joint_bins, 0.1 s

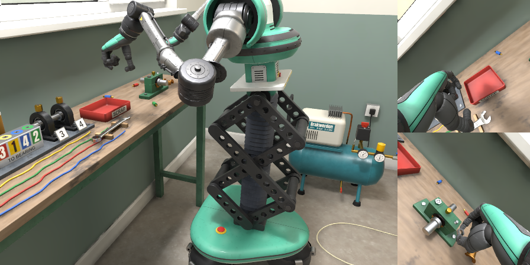R joints 127 46 -128 134 -131 56 -91, 440 -82 916, 6 1 -100, 97 25 6, 5, tips 15 32 124, 15 61 126, 6 44 68, -10 41 61, -21 40 55. L joints 4 61 17 137 56 -89 33, 419 309 975, 1 0 -100, -100 0 -1, 31, tips 16 -15 107, 16 -78 108, 6 -44 75, -10 -40 66, -22 -39 60. Torso joints 232. Base. Camera -217 1233 1227, 32 -86 -40, -94 -35 1

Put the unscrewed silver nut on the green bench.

111 144 133 133 118 125 113 0 128 128 128 128 128 128 128 128 128 128 128 128 128 128 128 128 128 129 127 129 128 127 81 128 128 128 128 128 128 128 128 128 128 128 128 128 128 128 127 128 128 128
